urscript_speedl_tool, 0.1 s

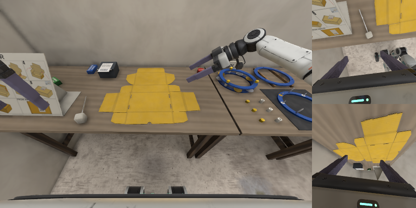R 187 311 492, -72 66 20, -32 -6 -95, 128. L -422 247 211, 0 100 0, 100 0 0, 128. Base. Head 0 49. Camera 1241, 0 75 66, 100 0 0

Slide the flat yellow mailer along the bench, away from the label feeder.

speedl(in_tool([0.046, -0.081, -0.020, 0.29, -0.25, 0.59]), a=5) # right
rq_move(0) # right
speedl(in_tool([0.000, 0.000, 0.000, 0.00, 0.00, 0.00]), a=5) # left
rq_move(0) # left
set_base([0.000, 0.000, 0.00])
set_head([0.00, 0.00])
